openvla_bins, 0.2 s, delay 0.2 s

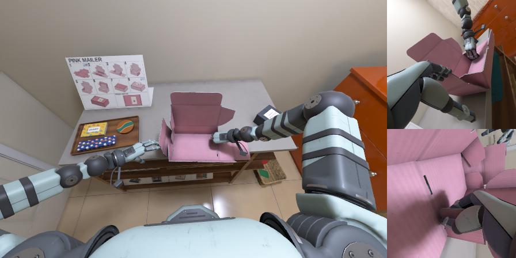R 124 64 779, -7 16 99, -100 2 -7, 0, tips 13 31 104, 18 41 104, 3 41 103, -10 41 101. L -188 110 628, 41 25 88, -70 70 13, 81, tips 13 11 103, 19 -89 104, 3 -91 105, -11 -90 102. Base. Head -4 56. Camera 1496, 0 -56 -83

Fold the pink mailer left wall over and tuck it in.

128 128 128 128 128 128 0 128 128 128 128 128 128 128 128 128 128 128 128 142 122 125 106 125 131 255 128 128 128 128 128 128 128 128 128 128 128 128 128 128 128 128 128
